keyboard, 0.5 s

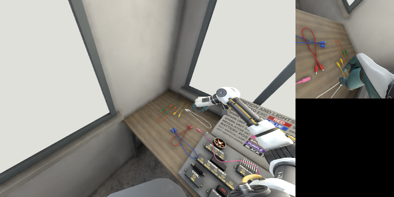R 353 520 473, 9 97 22, -95 2 30, 9, tips 15 30 124, 15 64 126, 7 44 74, -10 40 66, -22 39 60. Base. Camera 664, 0 65 76, 100 0 0

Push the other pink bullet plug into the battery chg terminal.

> d20 f16 s47 i13 q30 j1
